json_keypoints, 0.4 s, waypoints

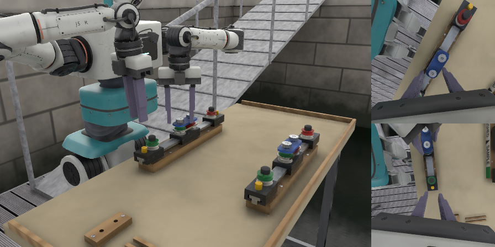R 336 -216 178, 2 8 -100, 96 -27 0, 34. L 338 -28 112, 0 0 -100, 79 61 0, 60. Base. Camera 930 -832 463, -54 77 -34, 82 58 -1
{"right": {"points": [333.9, -226.0, 297.7, 310.5, -208.7, 178.2, 362.4, -223.1, 178.1]}, "left": {"points": [338.6, -27.7, 231.9, 370.0, -3.8, 111.8, 306.8, -52.2, 112.0]}, "base": [0.0, 0.0, 0.000]}

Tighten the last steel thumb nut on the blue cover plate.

{"right": {"points": [333.8, -226.2, 297.6, 310.5, -208.9, 178.2, 362.3, -223.3, 178.1]}, "left": {"points": [338.0, -24.4, 252.5, 369.5, -0.6, 132.4, 306.2, -48.9, 132.6]}, "base": [0.0, -0.1, 0.000]}
